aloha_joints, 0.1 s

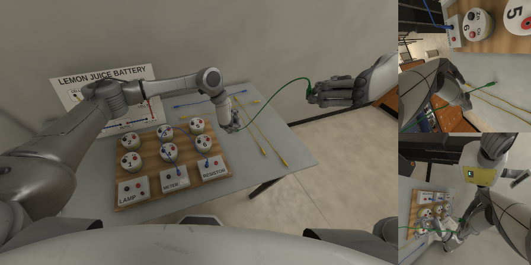R joints 49 107 -59 118 -10 66 13, 436 -272 375, 49 69 -53, -82 58 0, 0, tips 18 40 122, 19 61 124, 7 48 71, -11 45 64. L joints 70 26 -70 80 -73 64 27, 541 -149 134, 29 -73 -62, 87 -7 49, 13, tips 16 -30 122, 18 -72 123, 7 -47 80, -11 -43 71. Torso joints 777. Base. Camera 129 0 616, 59 2 -81, 4 -100 0
[1.219, 0.450, -1.227, 1.399, -1.281, 1.123, 0.472, 0.12, 0.016, -0.030, 0.122, 0.018, -0.072, 0.123, 0.007, -0.047, 0.080, -0.011, -0.043, 0.071, 0.855, 1.866, -1.024, 2.068, -0.177, 1.150, 0.225, 0.00, 0.018, 0.040, 0.122, 0.019, 0.061, 0.124, 0.007, 0.048, 0.071, -0.011, 0.045, 0.064, 0.777, 0.000, 0.000, 0.000]

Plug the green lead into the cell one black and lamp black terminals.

[1.219, 0.450, -1.227, 1.398, -1.281, 1.123, 0.471, 0.12, 0.016, -0.030, 0.122, 0.018, -0.072, 0.123, 0.006, -0.047, 0.079, -0.011, -0.043, 0.070, 0.855, 1.866, -1.024, 2.068, -0.176, 1.150, 0.225, 0.00, 0.018, 0.043, 0.121, 0.020, 0.058, 0.122, 0.007, 0.048, 0.072, -0.011, 0.045, 0.063, 0.777, 0.000, 0.000, 0.000]
